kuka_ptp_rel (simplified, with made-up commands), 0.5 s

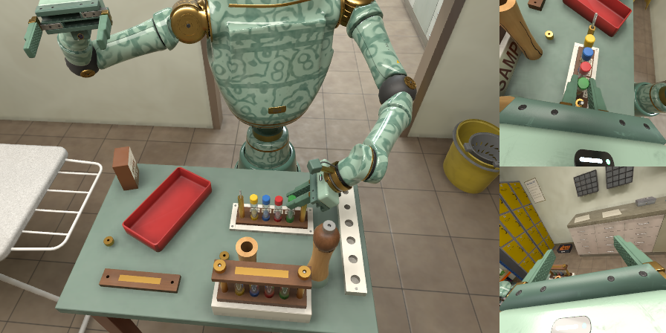R joints 17 74 44 129 -138 87 4, 414 -445 510, 99 -1 -13, -1 -100 -2, 110. L joints 71 11 -66 60 -104 87 -92, 528 -46 107, -18 -69 -70, -97 26 0, 19. Torso joints 402. Base. Camera 1015 -212 808, -66 9 -75, 16 99 -3

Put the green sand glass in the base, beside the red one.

L: PTP_REL {A1 -0.44, A2 -0.26, A3 -0.15, A4 -0.57, A5 0.03, A6 -0.43, A7 -0.45}
L: GRIP(15.3)
